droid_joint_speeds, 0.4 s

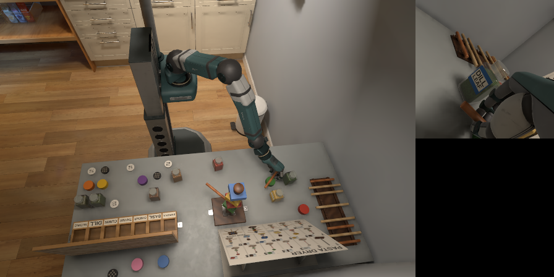R joints 50 60 91 -21 -5, 507 -514 35, 12 -23 -97, 68 -69 24, 6, tips 16 36 124, 20 57 125, 4 58 125. Torso joints 696. Base. Camera 74 -894 1115, 9 50 -86, 99 -12 3

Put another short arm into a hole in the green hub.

[0.06, -0.25, 0.06, 0.37, -0.06, 1.00, 0.000, 0.000, 0.000, 0.000, 0.000, 0.000, 0.000, 0.000, 0.000, 0.000, 0.000, 0.000, 0.000]
